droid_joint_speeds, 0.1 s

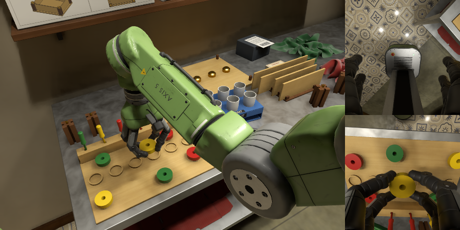R joints 25 -8 32 86 125 142 45, 425 -355 109, 0 0 -100, 58 81 1, 18, tips 19 -17 145, 18 17 146, -18 17 145, -18 -17 145. L joints -31 -34 88 59 119 149 -120, 388 15 218, 0 0 -100, 0 -100 0, 126, tips 18 74 147, 18 -74 147, -18 -74 147, -18 74 147. Torso joints 807. Base. Camera 178 0 554, 34 -70 -63, -92 -39 -6

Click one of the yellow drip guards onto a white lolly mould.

[0.63, 0.06, 0.16, -0.17, -0.08, 0.11, -0.58, 0.97, 0.000, 0.000, 0.000, 0.000, 0.000, 0.000, 0.000, 0.000, 0.000, 0.000, 0.000, 0.000, 0.00, -0.01, 0.00, 0.01, 0.00, 0.00, 0.00, 0.00, 0.000, 0.000, 0.000, 0.000, 0.000, 0.000, 0.000, 0.000, 0.000, 0.000, 0.000, 0.000, 0.000, 0.000, 0.000, 0.00]
